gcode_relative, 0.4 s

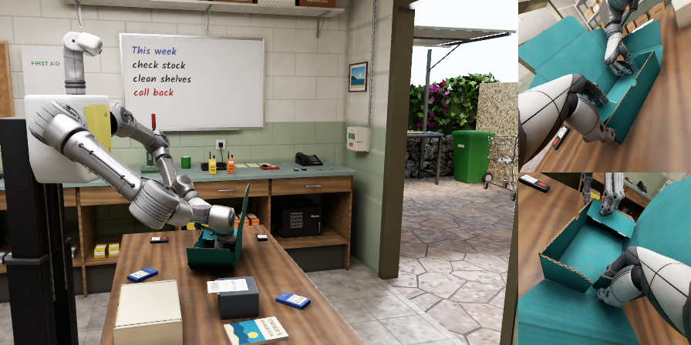R 521 43 17, -12 -2 -99, 20 98 -5, 0, tips 17 39 134, 25 52 134, 6 52 133, -11 53 130. L 436 245 74, 20 -15 -97, -78 58 -25, 57, tips 13 -15 135, 25 -88 135, 6 -89 136, -11 -90 131. Base. Camera 689 -1428 619, -2 98 -17, 100 2 0

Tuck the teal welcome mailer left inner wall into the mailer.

T2 G91 G1 X-4.3 Y15.1 Z1.9 A-0.1 B-0.2 C-11.7 S56.5
T2 M100 (thumb) 0.4 1.3 -1.2
T2 M100 (middle) -0.1 1.0 -0.1
